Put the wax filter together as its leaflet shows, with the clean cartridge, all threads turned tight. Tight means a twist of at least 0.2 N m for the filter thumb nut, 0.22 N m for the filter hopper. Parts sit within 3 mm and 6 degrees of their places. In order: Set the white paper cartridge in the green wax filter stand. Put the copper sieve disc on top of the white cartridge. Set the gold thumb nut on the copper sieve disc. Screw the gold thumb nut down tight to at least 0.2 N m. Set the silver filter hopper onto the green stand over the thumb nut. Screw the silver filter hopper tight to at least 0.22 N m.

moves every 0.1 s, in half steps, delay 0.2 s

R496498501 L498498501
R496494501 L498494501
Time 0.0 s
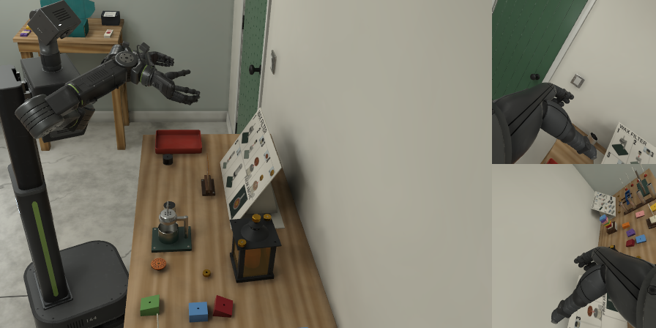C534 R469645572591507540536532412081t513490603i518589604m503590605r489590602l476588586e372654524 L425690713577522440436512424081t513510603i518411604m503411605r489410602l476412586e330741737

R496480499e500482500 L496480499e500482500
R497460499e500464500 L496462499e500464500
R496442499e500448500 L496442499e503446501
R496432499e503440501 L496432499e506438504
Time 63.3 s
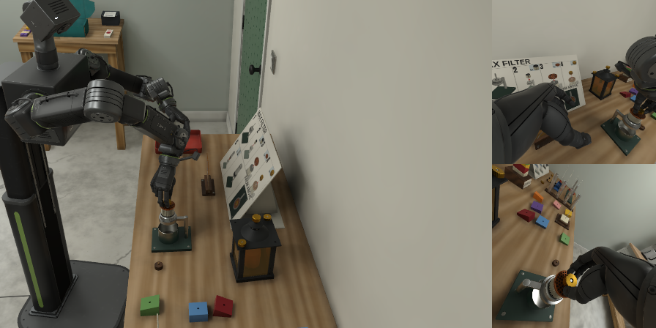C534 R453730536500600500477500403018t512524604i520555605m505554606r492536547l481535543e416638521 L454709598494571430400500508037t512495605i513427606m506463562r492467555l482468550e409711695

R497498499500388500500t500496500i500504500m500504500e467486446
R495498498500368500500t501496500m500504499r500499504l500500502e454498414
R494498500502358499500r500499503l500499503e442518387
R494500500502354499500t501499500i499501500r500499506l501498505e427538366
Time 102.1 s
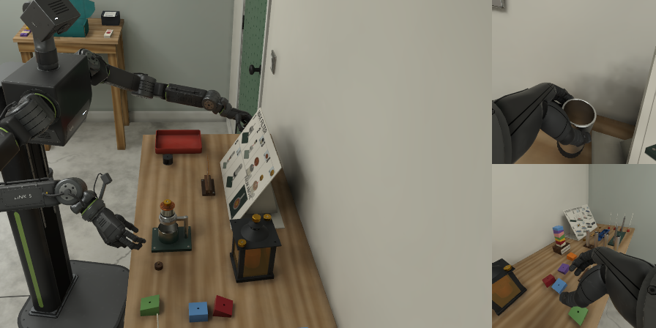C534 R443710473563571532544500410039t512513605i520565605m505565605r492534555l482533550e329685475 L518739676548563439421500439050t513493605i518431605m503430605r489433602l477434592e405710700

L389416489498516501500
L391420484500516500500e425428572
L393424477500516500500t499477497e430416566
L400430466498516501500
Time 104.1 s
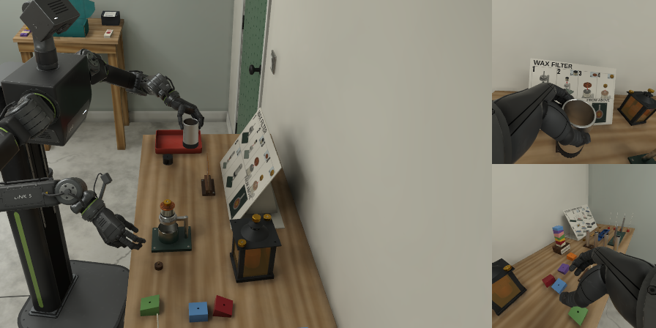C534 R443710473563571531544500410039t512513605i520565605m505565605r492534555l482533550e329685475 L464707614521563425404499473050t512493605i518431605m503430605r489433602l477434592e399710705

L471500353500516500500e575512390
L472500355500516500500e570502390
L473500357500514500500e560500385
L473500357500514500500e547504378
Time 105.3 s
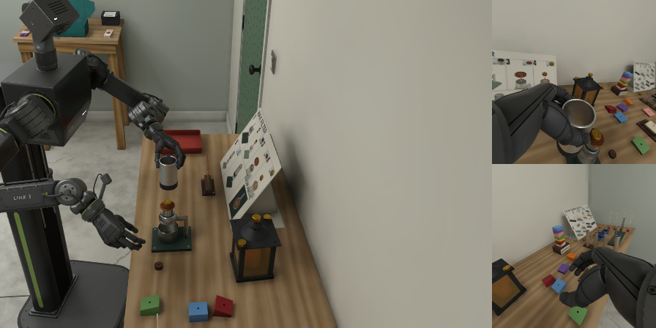C534 R443710473563571531544500410039t512513605i520565605m505565605r492534555l482533550e329685475 L453709555505563422400500493050t512493605i518431605m503430605r489433602l477434592e423715656

hold
L501500478e516476484
L502500455e528456469
L503500435e538438455
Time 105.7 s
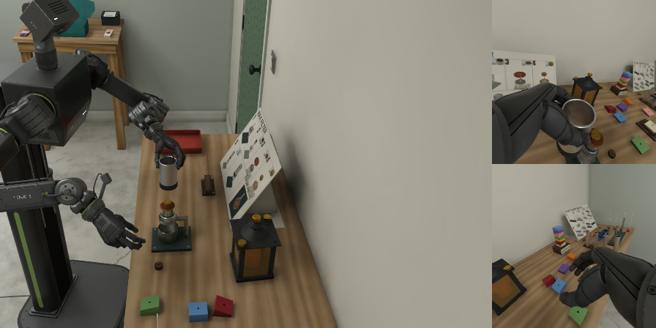C534 R443710473563571532544500410039t512513605i520565605m505565605r492534555l482533550e329685475 L453709554505563422400500494050t512493605i518431605m503430605r489433602l477434592e424714656

L505500427e536434445
L506500426e526448438
L506500430e512466437
L502506451
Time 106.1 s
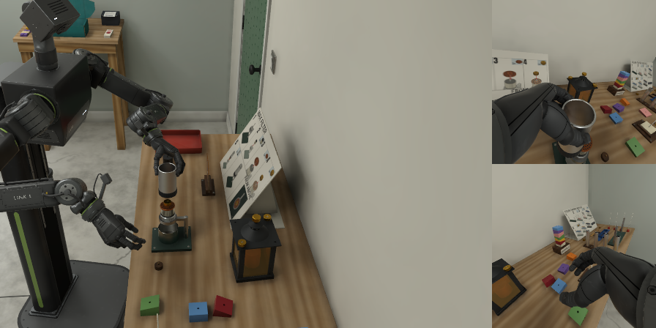C534 R443710473563571531544500410039t512513605i520565605m505565605r492534555l482533550e329685475 L453709544505563422400500494050t512493605i518431605m503430605r489433602l477434592e428707650

L500512475
L497518492
L498522501
L499520503
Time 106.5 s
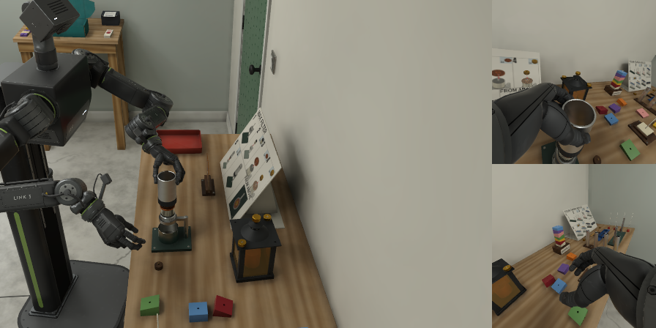C534 R443710473563571532544500410039t512513605i520565605m505565605r492534555l482533550e329685475 L454711536505563422400500494050t512493605i518431605m503430605r489433602l477434592e430703642

L499520503t501477496i499512498m501509498r501502500
L497520503
L497524503
L497526503
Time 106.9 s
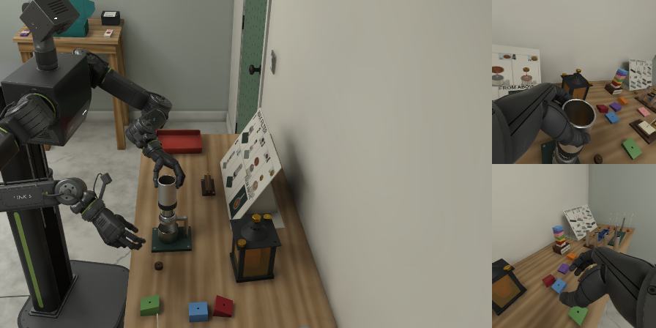C534 R443710473563571532544500410039t512513605i520565605m505565605r492534555l482533550e329685475 L454714536505563422400500494050t512494605i517431605m503430605r490433602l477434592e429705642

L497528503
L497530503e496508501
L497530503e496508501
L499524503
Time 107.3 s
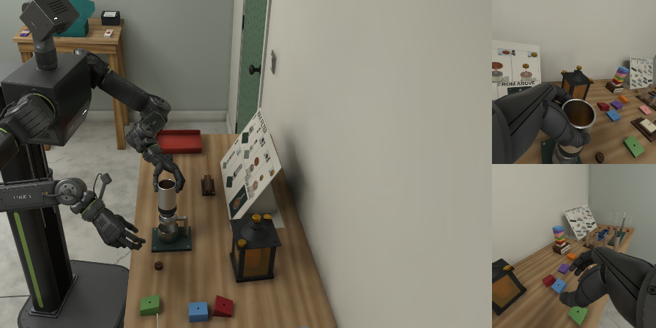C534 R443710473563571532544500410039t512513605i520565605m505565605r492534555l482533550e329685475 L454719536505563422400500494050t512494604i517431605m504431605r490433602l477434592e427707643

L499520503
L499514503
L497510503
hold
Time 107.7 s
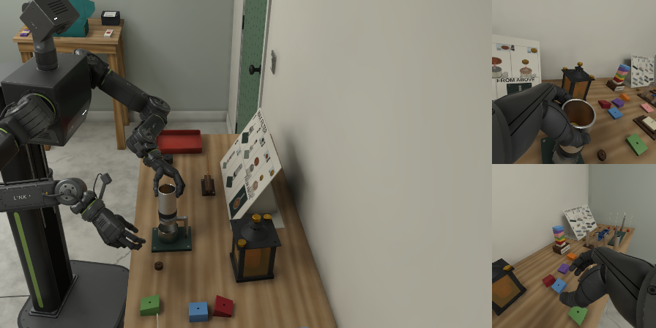C534 R443710473563571532544500410039t512513605i520565605m505565605r492534555l482533550e329685475 L454723536505563422400500494050t512494604i517431605m504431605r490433602l477434592e427709643

L497502503t502476497i499511499
hold
hold
L501500502501518502500
L503502501501540502500
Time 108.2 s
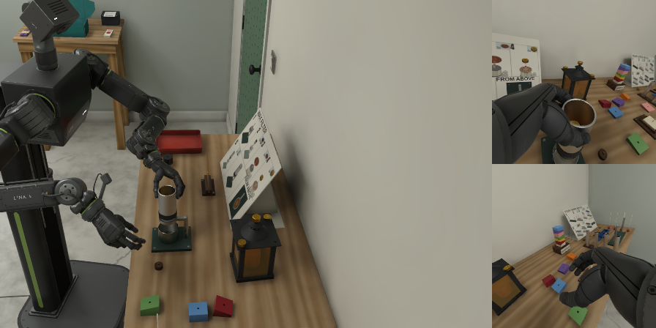C534 R443710473563571532544500410039t512513605i520565605m505565605r492534555l482533550e329685475 L454724536505563422400500494050t513493604i517431605m504430605r490433602l477434592e426710643

L504502501501568502500e532444544
L504502499501586502500
L506500498499586503500
L506500500498576501500e540392505
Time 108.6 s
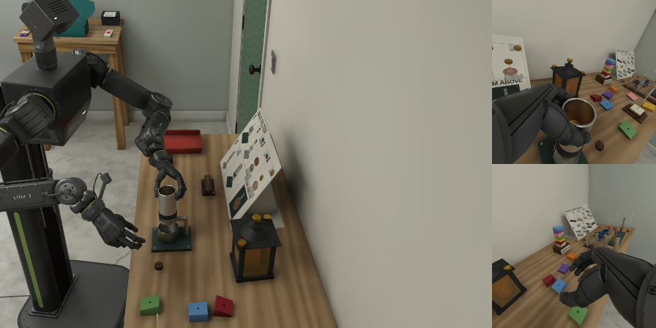C534 R443710473563571531544500410039t512513605i520565605m505565605r492534555l482533550e329685475 L454724536487564424401500517050t514493605i517430605m504430605r490432602l477434592e428706647

L510498499498566501500t499479497i500514499e523430486
L511498496498566501500e502488463
L509496495498572501500e488526439
L507496496496578501500e480532412
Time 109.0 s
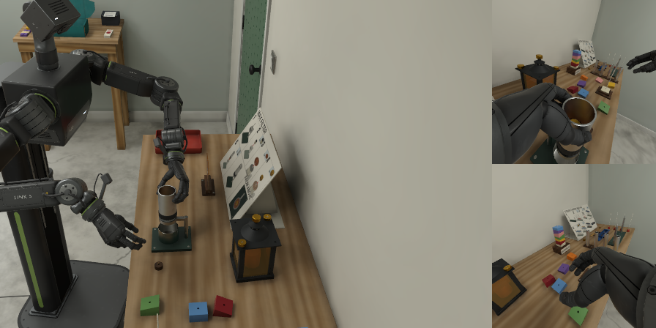C534 R443710473563571531544500410039t512513605i520565605m505565605r492534555l482533550e329685475 L454725536456564437418499557050t515493605i517430605m504430605r490432602l477434592e435691650

L504498494494578502500t497476497i500510499m499507500e480508391
L501498496494566502500
L499496498494544500500
hold
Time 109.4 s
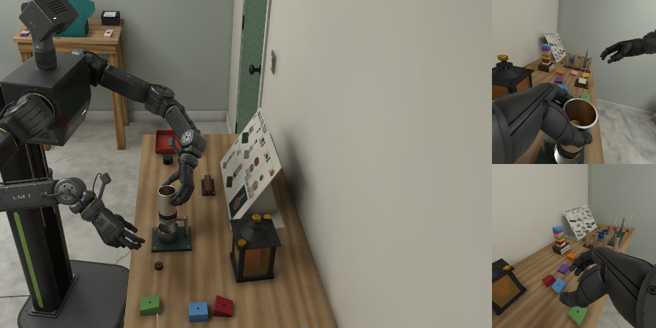C534 R443710473564571531544500410039t512513605i520565605m505565605r492534555l482533550e329685475 L454725535434564460447498585050t515495605i518432605m504432605r490434602l477434592e433694638

hold
hold
hold
R500498513496492501500t500499500i500501500m500501500 L499496503t497477497i500509499
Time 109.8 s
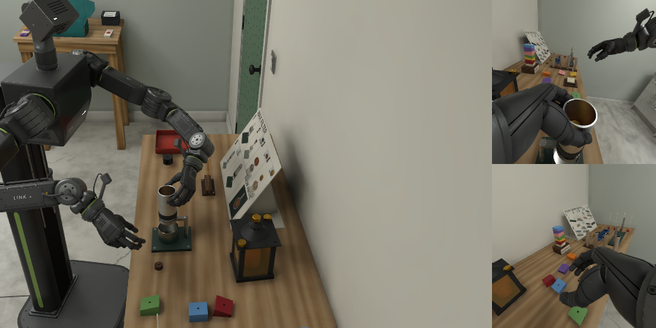C534 R443710473563571531544500410039t512513605i520565605m505565605r492534555l482533550e329685475 L454725535429563468459500591050t514494605i518432605m503431606r490434602l477434592e431692629

R503498527491486503500t500494500i500507500m500507500 Lt498490500i500504500m500503500r500501500
R507500544485474507500t500488500i500512500m500512500 L499494503t500501500i500499500m500499500r500499500
R509500558480468509500t500485500i500515500m500515500 L501490502i500499500l500499500
R511500568476462510500 L501480504t500501500i500498500m500498500r500498500l500498500
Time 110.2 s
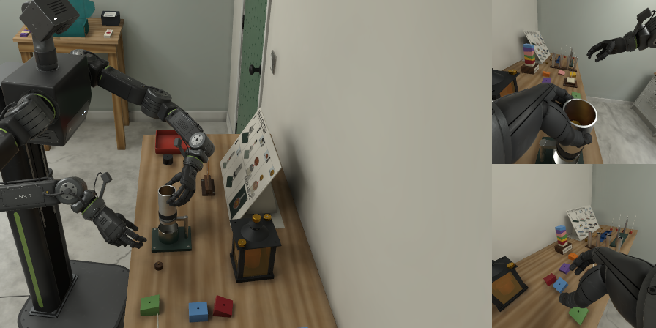C534 R443710475561572532548498412046t512510605i520569605m505569605r492534555l482533550e330685475 L454724535429563468459500591051t514495605i517431606m503431606r490434602l477434592e431692629

R510498573476458510500 L503464508500500500500t500501500i500498500m500498500r500497500l500497500e511472501
R511498575474458511500 L505442515500498500500t500503500i500496500m500496500r500495500l500495500e517460518
R510500573475458513500 L506424525502492499500t500508500i500489500m500489500r500487500l500487498e523452543
R511500575475458513500 L505418547502480499500t499506500r500488500l500488497e528452588
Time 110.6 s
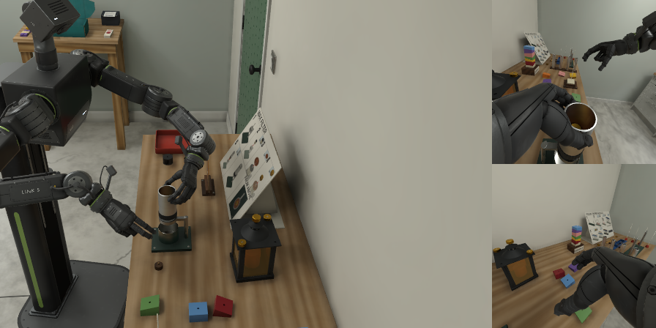C534 R445710485550580534565491425072t512497605i520581605m505581605r492534555l482533550e333681473 L455721535429563468459500591056t514498605i518429606m503429606r490431602l477432592e431691629

R512500574475458513500 L500422568504466499500t499502500
R511498576476458510500 L493436591504456499500l500497499
R511498576476456510500 L490454607503452497500
R511500575476458510500 L486474608501452497500r499499500
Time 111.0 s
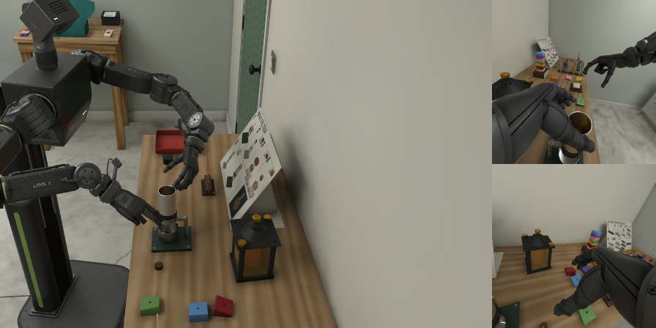C534 R447711496536587532581487443072t512497605i520581605m505582605r492534555l482533550e339677471 L457709542434564461448499586072t513504605i518419606m503419606r490419602l477421590e436683641

R511500575474458511500e541478497 L486490602502452499500e484418628
R510500573474458511500e567468498 L487502599504452499500e475400606
R512500572475458513500 L489510599504450499500l500499500e468378585
R512500572477458512500 L486514602504454499500e463398576
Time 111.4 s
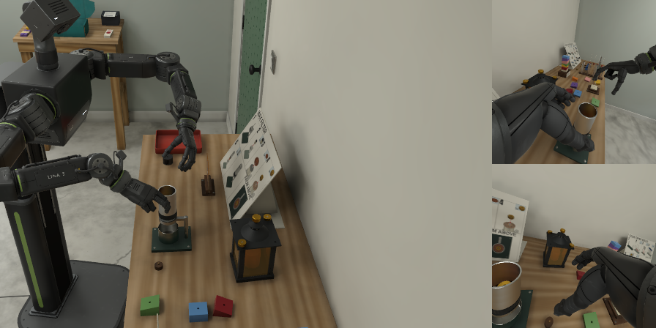C534 R449711508524593527593486466072t512497605i520581605m505582605r492534555l482533550e347673470 L456705558448566446427499568072t513503605i518419606m503418606r489418602l477418589e436672666

R510502573477460512500 L482516601503456501500e462472587
R510500573476460510500 L482514601503456501500e460536598
R511500575476460510500 L485512600504452499500
R511500576476458510500 L492508606503450497500
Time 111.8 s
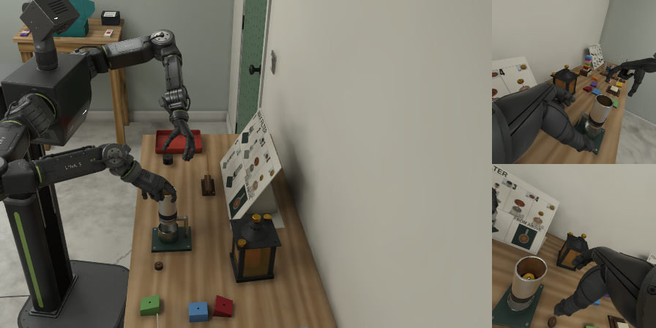C534 R451712519512598518599490489072t512497605i520581605m505582605r492534555l482533550e358667470 L455708573465568436412498547072t513503605i518419606m503418606r489418602l476418589e431657680

R509502575476458510500 L493506610502448495500
R507502565478464510500 L494504599503454497500
R505500553482470508500 L494502582503462497500
R504500537 L495500554504476499500
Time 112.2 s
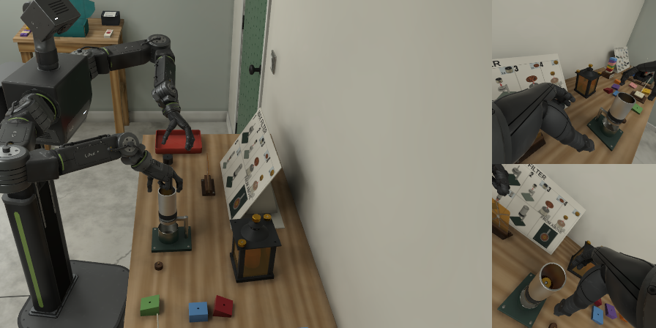C534 R453712530503600506599496513072t512497605i520581605m505582605r492534555l482533550e371661473 L454709590484570430402499522072t513503605i518419606m503418606r489418602l476418589e423667697

R501498521494490502500 L498500530502486499500
R499500509498496501500 Le494494506
hold
hold
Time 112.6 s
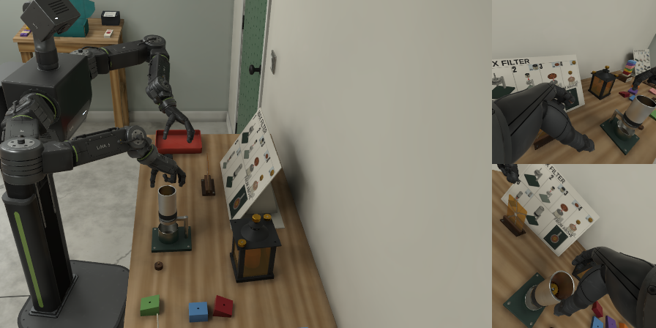C534 R453713536500600500597500524072t512497605i520581605m505582605r492534555l482533550e378657476 L454709598494570429400500508072t513503605i518419606m503418606r489418602l476418589e417670704

hold
R498498501
R498498501500498500500t500501500i500498500m500499500
R498502501500494500500t501507501i499496501m500497500r500500499
R498506501500482500500t500501500i500499500m500499500r500500501
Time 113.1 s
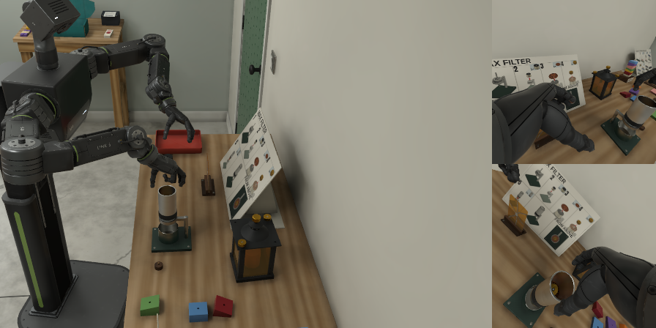C534 R453713536500600500597500524072t512497605i520581605m505582605r492534555l482533550e379657476 L454709599494570429400500508072t513503605i518419606m503418606r489418602l476418589e417669705

R498512501500462500500i500501500r500500501
R497516499500436500500r500500501
R497522499500406500500
R499524498502384499500r500500499
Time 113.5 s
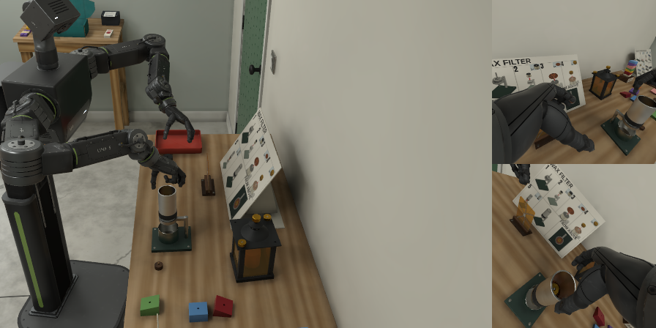C534 R453714536499600500593501536068t512499605i520580605m505580605r492534556l482533550e378658476 L454709599494571429400500508072t513503605i518419606m503418606r489418602l476418589e417669705

R500524500504370499500e541516516
R501524502504366499500
R501522504504362499500
R500518506504362499500
